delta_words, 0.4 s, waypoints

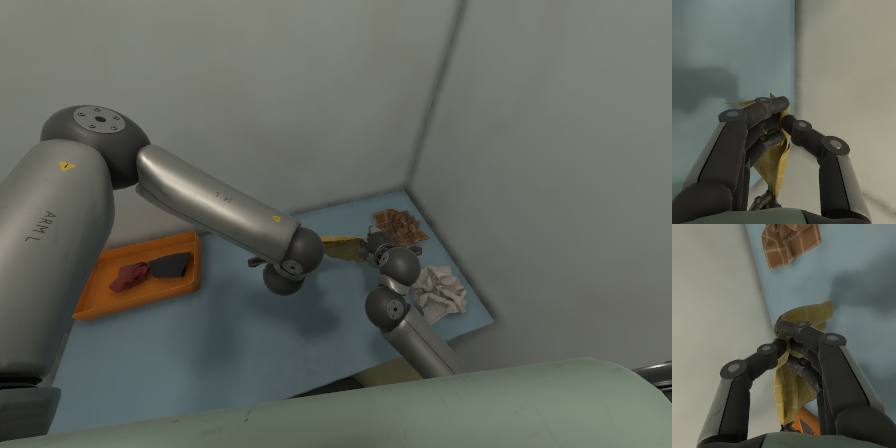R 99 577 392, -10 68 72, 7 73 -68, 0, tips 0 -5 143, 23 2 144, 0 12 147, -23 4 145. L -111 560 370, -9 68 72, -8 -73 68, 0, tips 0 6 142, 23 -4 144, 0 -12 147, -23 -5 145. Base. Head -7 52. Camera 1590, 0 79 62, 100 0 0

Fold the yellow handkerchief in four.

R right 3 up 1 tipaway 0 open 1t500507496i500499499m500491497r500499500 L left 3 near 1 open 1t500495498i500500500m500507497r500501499 B500501500 E501500
